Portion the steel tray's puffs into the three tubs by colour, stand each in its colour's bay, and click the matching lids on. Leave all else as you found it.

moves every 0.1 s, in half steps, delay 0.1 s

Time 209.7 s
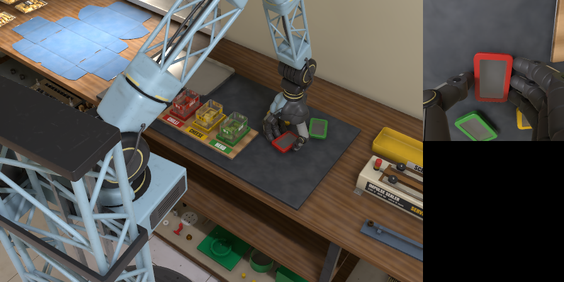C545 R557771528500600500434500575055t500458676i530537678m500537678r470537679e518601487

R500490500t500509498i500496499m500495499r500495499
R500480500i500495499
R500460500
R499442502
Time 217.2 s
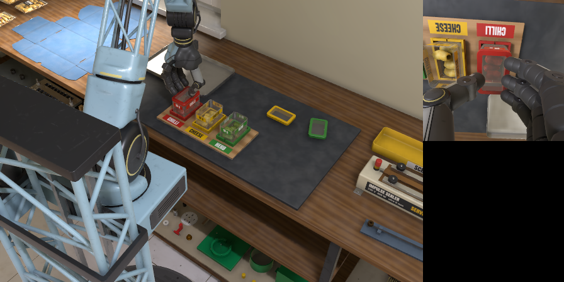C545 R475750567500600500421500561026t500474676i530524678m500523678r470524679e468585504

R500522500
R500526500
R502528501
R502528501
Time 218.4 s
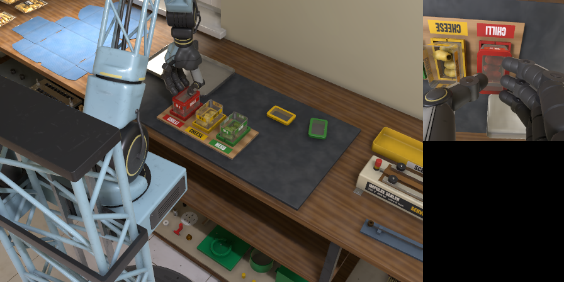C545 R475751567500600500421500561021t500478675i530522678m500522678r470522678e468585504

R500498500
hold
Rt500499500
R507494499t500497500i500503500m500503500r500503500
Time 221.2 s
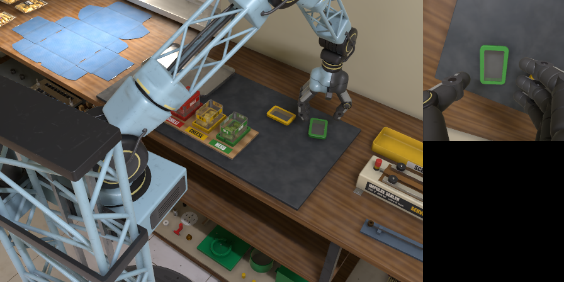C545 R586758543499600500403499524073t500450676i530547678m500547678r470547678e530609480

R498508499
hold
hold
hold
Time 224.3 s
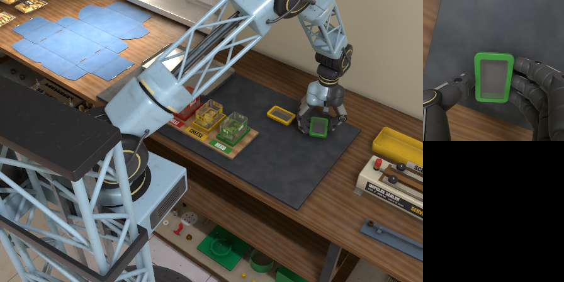C545 R586770543500600500403500523054t500460676i530537678m500537678r470537678e534616484

R497424501500506500500
R489412499500510500500e463446485
R465416497500512500500e450436487
R437430496500514500500e442434490
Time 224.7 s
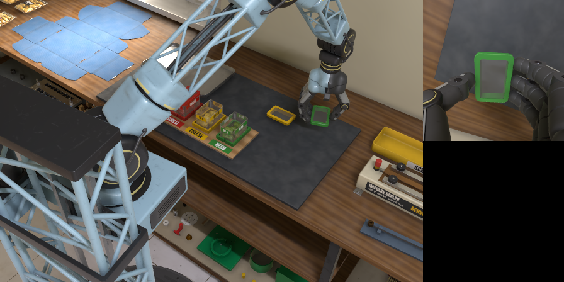C545 R585757543500600500403500526054t500460676i530537678m500537678r470537678e529607480

R411460493499516502500e438440497
R396484490499518502500e440450502
R389500491499518502500
R389500491499518502500
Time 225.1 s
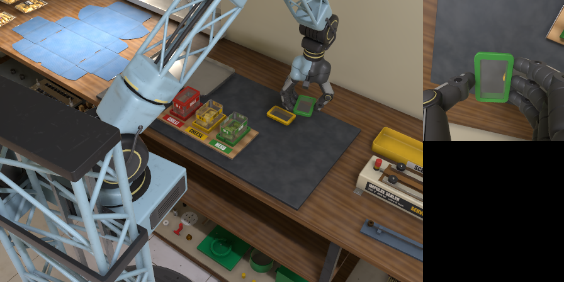C545 R571745542500600500407500536054t500460676i530537678m500537678r470537678e516594479

R390498489499518502500
R392500490499518502500
R392500490499516502500
R391500492499516502500
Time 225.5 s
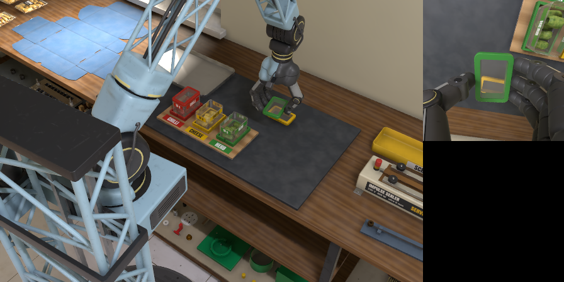C545 R545746539500600500413500550054t500460676i530537678m500537678r470537678e504586480

R396500492499514502500
R404502492500512500500
R425512492500510500500
R445520493499506502500
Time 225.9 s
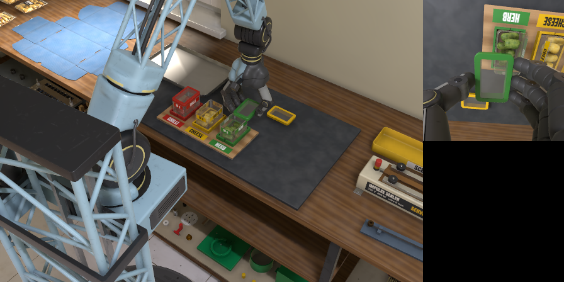C545 R523746538500600501419500559054t500460676i530537678m500537678r470537678e492580482

R470522497
R487518500
R496512498
hold
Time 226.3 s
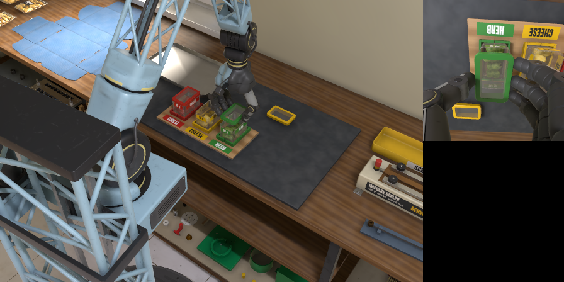C545 R515750537500600500421500561054t500460676i530537678m500537678r470537678e489581485

hold
hold
R498510499
R498522499503500499500
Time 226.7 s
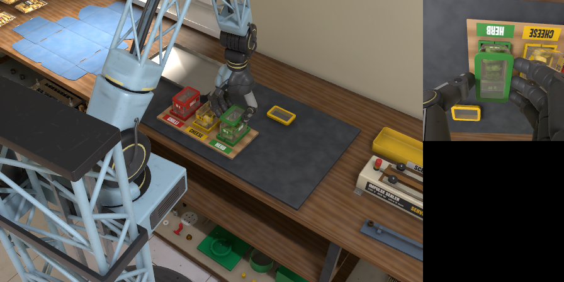C545 R515751536500600500421500561054t500460676i530537678m500537678r470537678e490581485

R498524499
R500516500
R500512500
R500510500
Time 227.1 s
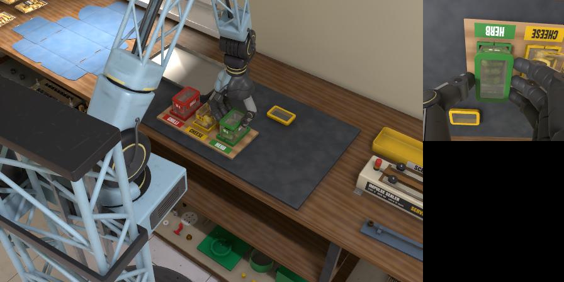C545 R515755536500600501421499561054t500460676i530537678m500537678r470537678e491583488

R500506500
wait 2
Rt500504500i500498500m500498500r500498500
Rt500499500i500499500m500499500r500499500
Ri500501500m500501500r500501500
Ri500501500m500501500
Rt500499500i500502500m500502500r500502500
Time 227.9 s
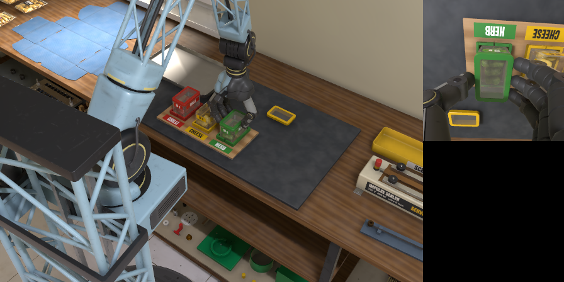C545 R515756536500600501421499561056t500458676i530538678m500538678r470538678e492584489

Ri500502500m500502500
Rt500496500i500504500m500504500r500503500
Rt500497500i500503500m500503500r500503500
Rr500503500
hold
R500492500m500501500
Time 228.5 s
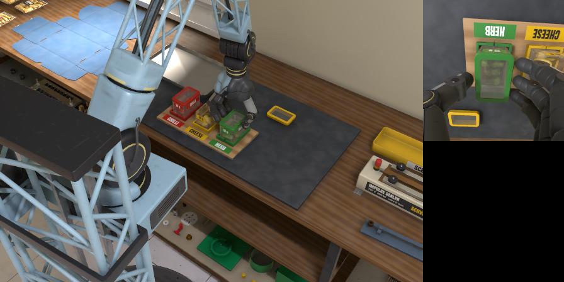C545 R515756536500600501421499561063t500456676i530542678m500542678r470542678e492584489

R500480500
R500472500t500504500i500497500m500497500r500496500
R500474500498500499500t500505500i500495500m500495500r500495500
R500484500t500505500r500495500
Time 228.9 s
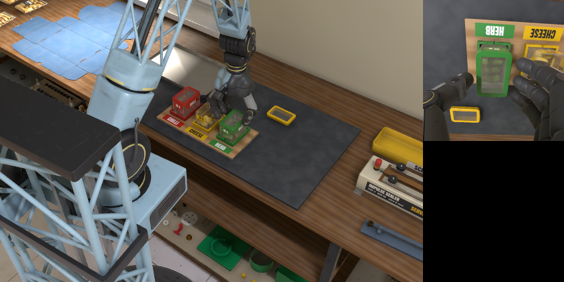C545 R515752536500600501421499561061t500457676i530541678m500541678r470541678e491582486

R500492500497500501500t500501500i500500501m500500501r500499500
R500498500t500504499i500499500m500499500r500498500
Rt500502500i500499500m500499500
Rt500505500i500495500m500494500r500495500
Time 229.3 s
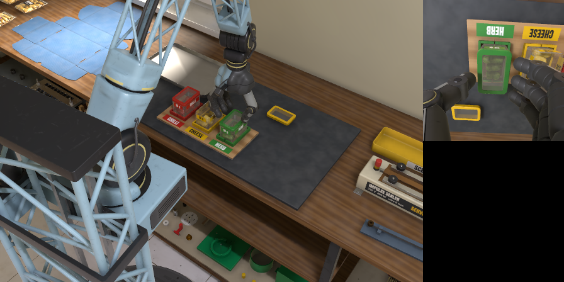C545 R515750536500600500421500561055t500460676i530538678m500539678r470537678e489581485

Rt500507500i500492500m500492500r500492500
Rt500510500i500489500m500489500r500490500
Rt500501500i500499500m500499500r500499500
Rt500504499i500498499m500498499r500498499
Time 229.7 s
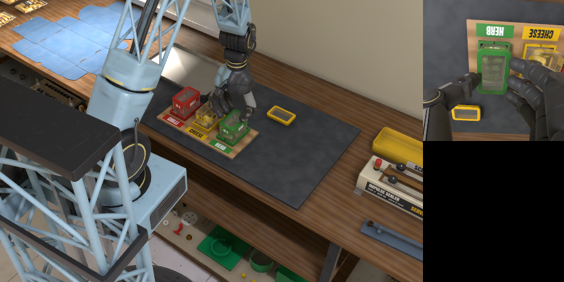C545 R515750536500600500421500561039t500468676i530530678m500530678r470529678e489581485

Rt500501500i500498500m500498500r500498500
Rt500505500i500495500m500495500r500495500
hold
Rt500504500i500496500m500496500r500496500
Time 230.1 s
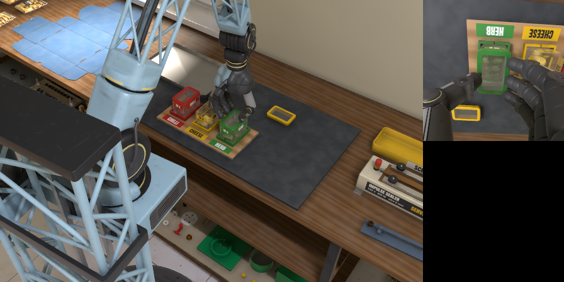C545 R515750536500600500421500561034t500470676i530527678m500527678r470527678e489581485

Ri500499500m500498500r500499500
Rt500501500i500499500r500499500
Rt500501500i500499500m500499500
Rt500504499i500498499m500498499r500498499
Rt500501500i500499500m500499500r500499500
Rt500503500i500498500m500498500r500498500
Rt500499501i500500501m500500501r500500501
hold
R500506500m500501500r500501500
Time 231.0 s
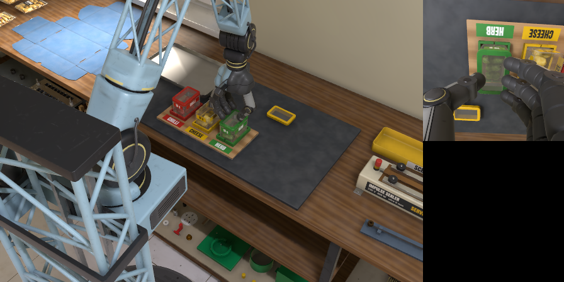C545 R515750536500600500421500561025t500475676i530524678m500523678r470523678e489581485

R500518500t500499500
R500526500
R500526500
R500528500
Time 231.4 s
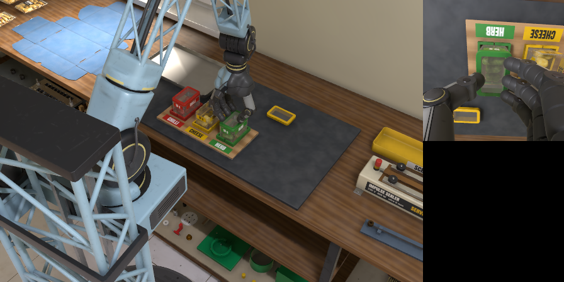C545 R515752536500600500421500561027t500474675i530524678m500524678r470523678e490582487

hold
R500520500t500499501
R501508498t500502500i500499500m500499500r500499500
R501496498t500505499i500497500m500498500r500498500
R500488500t500506498i500497499m500497499
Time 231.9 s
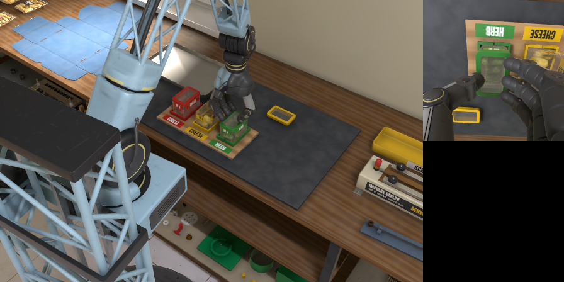C545 R515752536500600500421500561027t500474675i530524678m500523677r470523677e490582487

R500486500r500498500
Rt500497502i500502501m500502501r500502501
Rt500496502i500503501
hold
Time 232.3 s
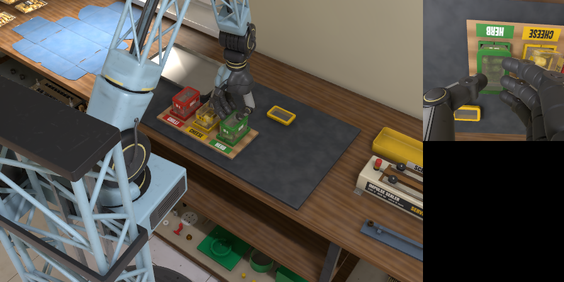C545 R515750536500600500421500561020t500478674i530521677m500521677r470522677e490581485

hold
R507490504t500496500i500503500m500503500r500503500
R518480509500502500500t500493500i500507500m500507500r500507500
R532480517500518500500t500490500i500510500m500510500r500510500
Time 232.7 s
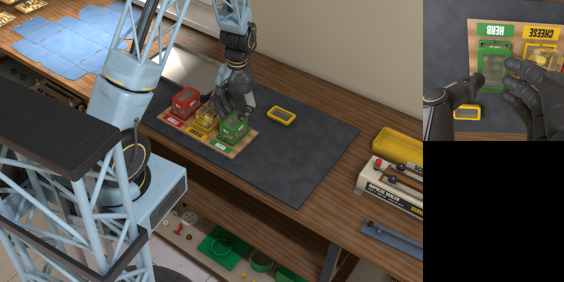C545 R516749537500600500421500561028t500473676i530525678m500525678r470525678e490581485

R545488526500534500500t500488500i500511500m500511500r500511500
R559496534500546500500t500488500i500512500m500512500r500512500e505516525
R569498537500554500500t500488500i500512500m500512500r500512500
R572498539501560498500t500488500i500512500m500512500r500512500
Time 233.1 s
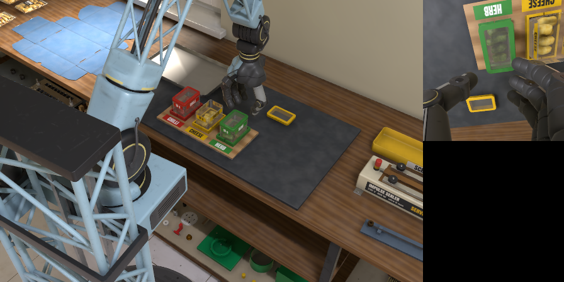C545 R526747543500600500439500579054t500461676i530538678m500538678r470538678e491582487

R574500539501564498500i500508500
R573500541501566498500
R572502539500566500500
R572504539500566500500
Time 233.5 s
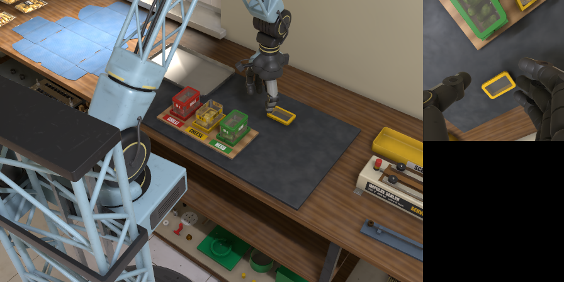C545 R541747551500600500482500598072t500452676i530547678m500547678r470547678e493588494

R571510538501566498500
R558528531499564497500
R544542524499562497500
R526548516501556498500
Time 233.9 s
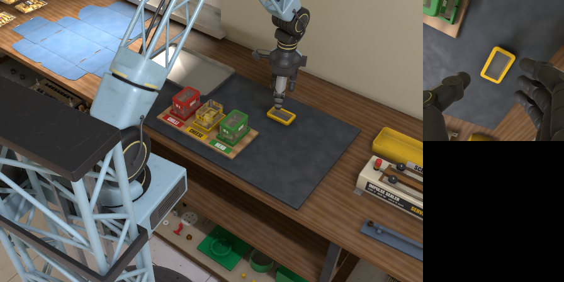C545 R554751559500600500529501596073t500451676i530547678m500547678r470547678e496597503

R511544508501550498500
R504534502501538498500
R500522500501526498500
R499510497
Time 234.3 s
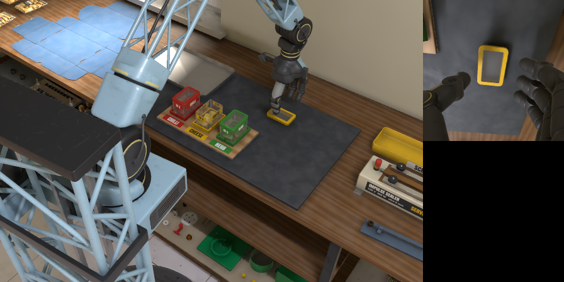C545 R557759560500600500559500581073t500451676i530547678m500547678r470547678e497604511

R498502499500504500500
R500500500
hold
R501502498
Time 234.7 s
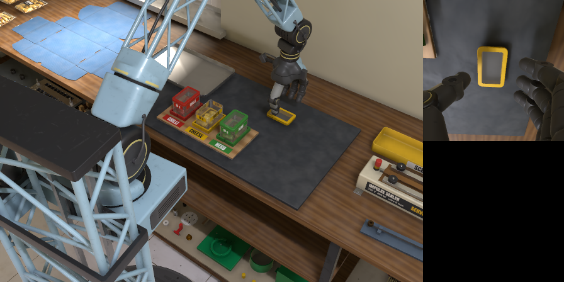C545 R557760560500600500562500579073t500451676i530547678m500547678r470547678e497605512

R499516497
R496532498
R496546498
R496548498
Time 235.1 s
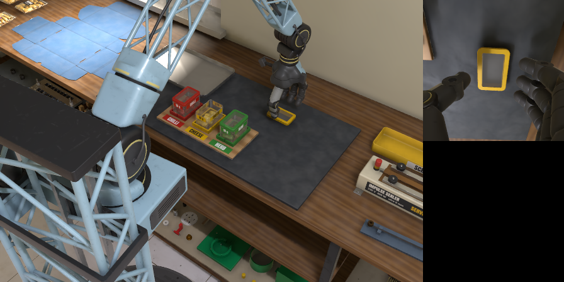C545 R557764560500600500562500579073t500451676i530547678m500547678r470547678e498607513

R498540499
R499522502
R500508500
hold
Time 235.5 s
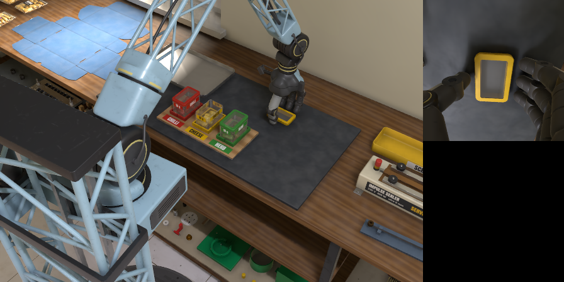C545 R556771560500600500562500579073t500451676i530547678m500547678r470547678e500611516

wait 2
Rt500504500i500496500m500496500r500496500
Rt500505500i500495500m500495500r500495500
Rt500505500i500495500m500495500r500495500
Rt500505500i500495500m500495500r500495500
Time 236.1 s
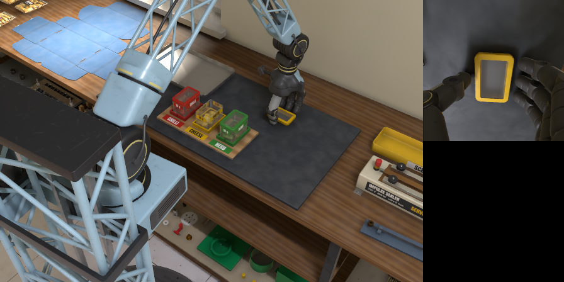C545 R556771560500600500562500579069t500453676i530545678m500545678r470545678e500611516

Rt500505500i500495500m500495500r500495500
Rt500505500i500495500m500495500r500495500
Rt500505500i500495500m500495500r500495500
Rt500505500i500495500m500495500r500495500
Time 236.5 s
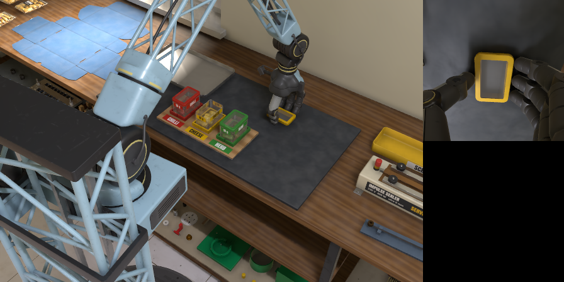C545 R556771560500600500562500579058t500458676i530539678m500540678r470540678e500611516

Rt500500499i500499500m500499500r500499500
Rt500503499i500499499m500499499r500499499
Rt500507498i500498499m500497499r500497499
Rt500510498i500496499m500496499r500496499
R500496500t500509499
R500488500
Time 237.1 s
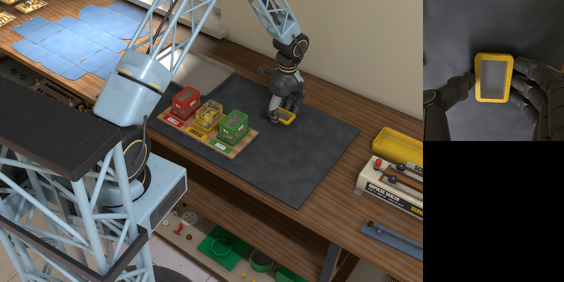C545 R556771560500600500562500579054t500460675i530538678m500537678r470537678e500611516

R500474500
R498460499
R498442499500490500500
R498424499500474500500
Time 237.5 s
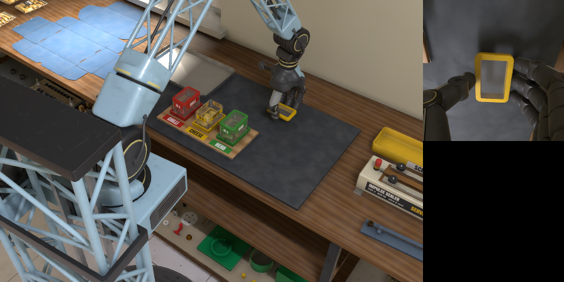C545 R556765560500600500561500579054t500460676i530538678m500538678r470538678e499608514

R488416498500458500500e478446461
R466420496500448500500e471442457
R439438495499442502500e468444458
R419466491499438502500
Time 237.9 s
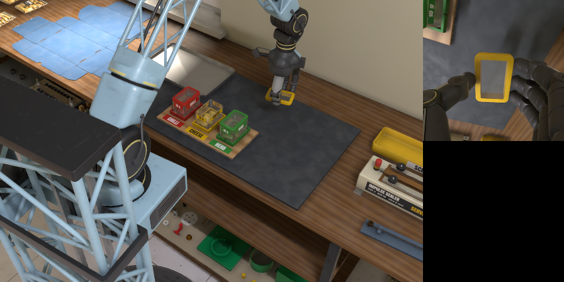C545 R553750559501600500538499592054t500460676i530538678m500538678r470538678e494597506

R406488489499434502500
R402498489499430502500
R402498489500430500500
R403500487500432500500
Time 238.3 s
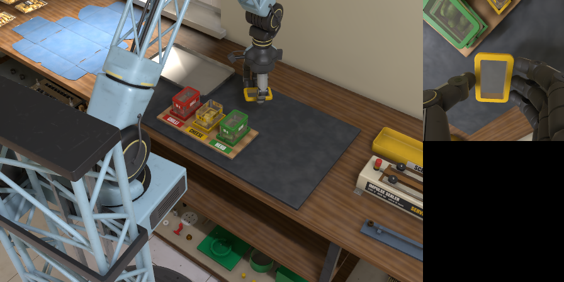C545 R532745557500600500484500599054t500460676i530538678m500538678r470538678e488588498

R401500486499434502500
R400500488499436502500
R405500488499442502500
R409502488499446502500
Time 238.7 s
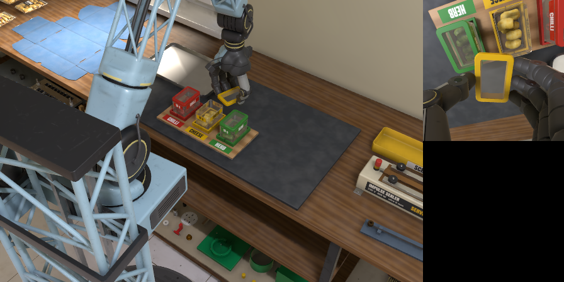C545 R514746554501600501445500584054t500460676i530538678m500538678r470538678e483583494

R423508491501458503500
R440518493501474503500
R462522495500486500500
R483520498
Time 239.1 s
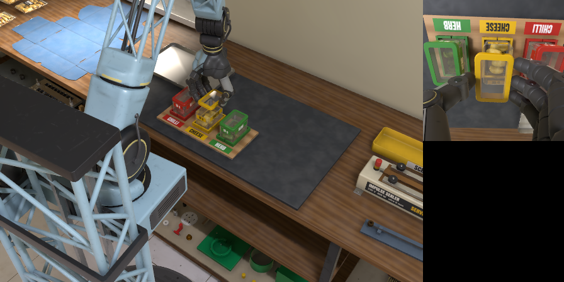C545 R497748552500600501421499562054t500460676i530538678m500538678r470538678e479581493

R494514499
hold
hold
hold
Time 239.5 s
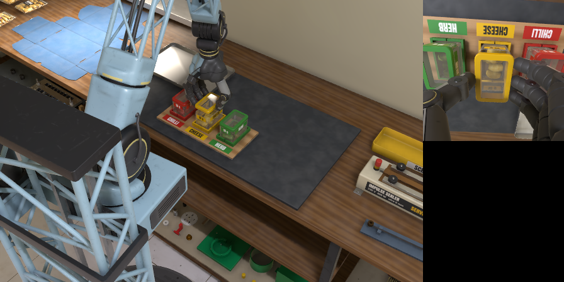C545 R495751552500600501421500561054t500460676i530538678m500538678r470538678e479582495

hold
R500510500
R498520499503502499500
R499524497
R501518498
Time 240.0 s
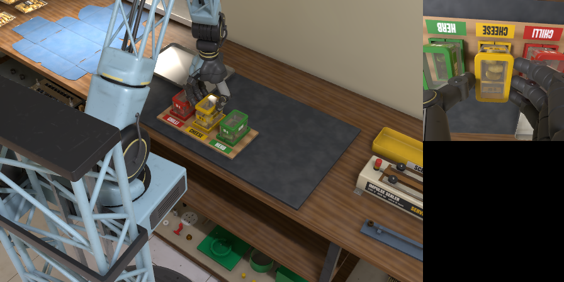C545 R495752552500600501421500561054t500460676i530538678m500538678r470538678e479583496

R500512500
R501510503
hold
R500502500
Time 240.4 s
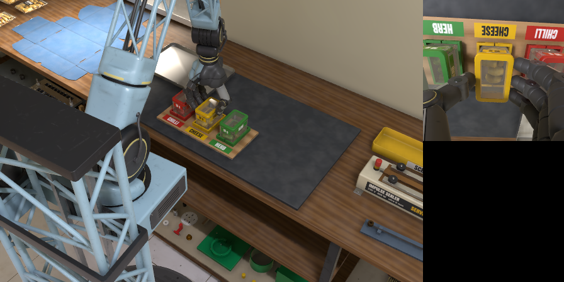C545 R495756551500600502421499562054t500460676i530538678m500538678r470538678e480585498

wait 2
Rt500504500i500498500m500498500r500498500
Rt500499500i500499500m500499500r500499500
Ri500501500m500501500r500501500
Rt500499500i500501500
Ri500502500m500502500r500502500
Rt500499500i500502500
Rt500496500i500504500m500504500r500504500
Ri500503500m500503500r500503500
